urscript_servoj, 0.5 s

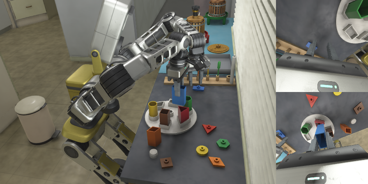R joints 135 17 -104 90 -48 92 -105, 381 -30 186, 0 -1 -100, -12 -99 1, 23. L joints 127 45 -111 107 116 -89 -6, 407 188 99, 0 -1 -100, -89 -46 0, 36. Torso joints 221. Base. Camera 586 -871 765, -34 76 -55, 93 35 -10
servoj([2.3514, 0.2912, -1.8214, 1.5683, -0.8315, 1.6029, -1.8306]) # right
rq_move(201) # right
servoj([2.2099, 0.7873, -1.9302, 1.8615, 2.0217, -1.5516, -0.0975]) # left
rq_move(172) # left
set_torso([0.221])
set_base([0.000, 0.000, 0.0000])

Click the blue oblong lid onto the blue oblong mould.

servoj([2.3511, 0.0042, -1.7657, 1.4793, -0.7810, 1.5039, -1.7041]) # right
rq_move(212) # right
servoj([2.1648, 1.0080, -2.0234, 1.9020, 1.8772, -1.5309, -0.2699]) # left
set_base([0.000, 0.000, 0.0001])
